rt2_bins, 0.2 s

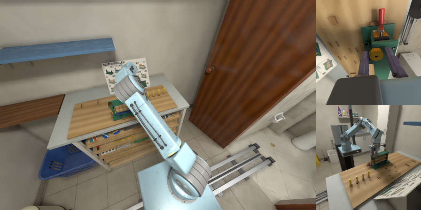R 694 102 1015, 0 -1 -100, -99 -11 0, 35. Base. Camera 15 156 1544, 65 -25 -72, -35 -94 0

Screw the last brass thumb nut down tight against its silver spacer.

0 125 134 128 129 129 220 130 128 128 128
